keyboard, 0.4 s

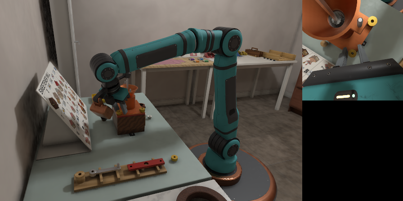R -113 389 799, 20 91 37, 88 0 -47, 32. Base. Camera 506, 2 39 92, 100 -4 0

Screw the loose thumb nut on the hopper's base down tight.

> a6 s6 q15
